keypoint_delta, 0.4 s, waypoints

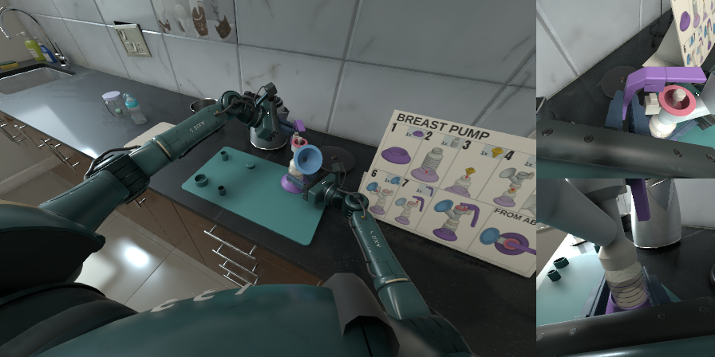R 92 473 481, -67 13 73, 74 1 67, 47. L 78 353 549, 85 48 20, 7 28 -96, 9. Base. Head 19 46. Camera 528, 0 72 70, 100 0 0

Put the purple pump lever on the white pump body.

R500501500506498506493498494 L495514484493497537489502519 B500500500 E500499
